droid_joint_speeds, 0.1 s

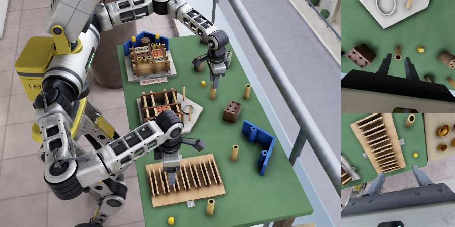R joints 108 68 -98 105 -81 97 26, 413 -330 171, 0 0 -100, 20 -98 0, 76. L joints 98 26 -106 72 -79 81 60, 545 155 90, 0 1 -100, -28 96 0, 36. Torso joints 391. Base. Camera 487 -951 1112, -7 67 -74, 100 9 -2

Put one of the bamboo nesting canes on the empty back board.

[0.00, -0.01, 0.00, -0.02, 0.00, 0.00, -0.01, 0.31, -0.10, -0.05, -0.06, -0.09, -0.02, -0.11, -0.03, 0.67, -0.002, 0.000, 0.000, 0.00]
